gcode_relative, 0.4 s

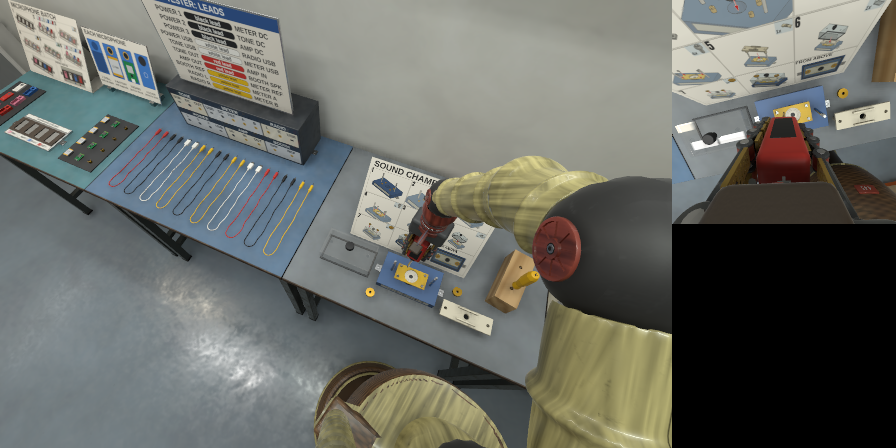R 441 257 190, 1 -1 -100, 5 -100 1, 41. Base. Camera 29 236 986, 38 29 -88, 61 -79 0

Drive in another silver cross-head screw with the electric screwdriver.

G91 G1 X-3.2 Y15.3 Z0.9 A0.0 B-0.1 C-0.3 S31.7
